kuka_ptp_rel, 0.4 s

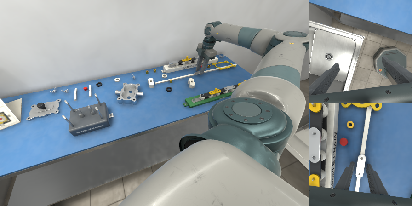R joints 68 92 -76 78 -88 83 -79, 409 -782 24, 0 0 -100, -91 42 0, 37. L joints -9 120 23 108 122 -91 27, 451 473 306, 0 0 -100, 0 -100 0, 128. Torso joints 689. Base. Head -44 49. Camera 109 -55 531, 46 -45 -76, -70 -72 0

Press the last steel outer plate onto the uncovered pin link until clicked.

R: PTP_REL {A1 -0.15, A2 0.23, A3 -0.11, A4 0.55, A5 -0.14, A6 -0.61, A7 -0.16}
R: GRIP(0.4)
